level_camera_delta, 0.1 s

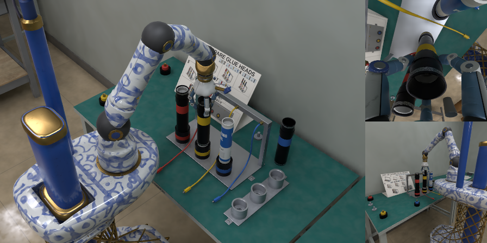R 80 1136 1308, 1 100 0, -78 1 -62, 51, tips 0 -34 146, 29 17 146, -28 17 146. Base. Camera 2132, 0 68 73, 100 0 0

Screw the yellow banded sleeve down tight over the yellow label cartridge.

R499501500500500500485t500531485i463475476m536479478 B500500500
